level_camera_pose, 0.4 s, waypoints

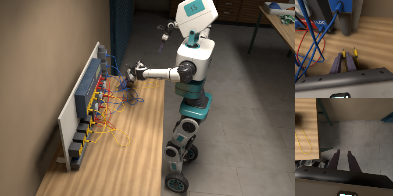R 179 1083 2198, -24 97 6, 26 0 97, 32. L -154 1255 1814, -62 77 -18, -27 0 96, 20. Base. Camera 1274, 3 59 80, 100 -6 0
R545771799476597506526500597032 L462814703438577482473500596020 B500500500

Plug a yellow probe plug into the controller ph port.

R545771799477597506526500597032 L462813704438577483474500596000
